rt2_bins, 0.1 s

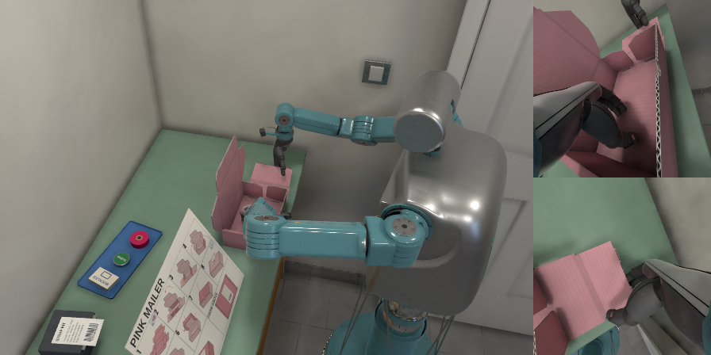R 553 -203 855, -40 53 -75, 44 -60 -67, 45, tips 15 17 124, 21 77 125, 4 77 125. L 525 80 837, 0 0 -100, -77 64 0, 45, tips 15 -16 124, 21 -76 125, 5 -77 125. Base. Camera 19 1036 2085, 32 -66 -68, -90 -44 1

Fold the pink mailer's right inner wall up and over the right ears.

0 128 129 135 128 128 128 136 128 128 128 128 128 128 128 128 128 128 128 128 128 128 128 175 128 128 128 128 128 128 128 128 128 128 128 128
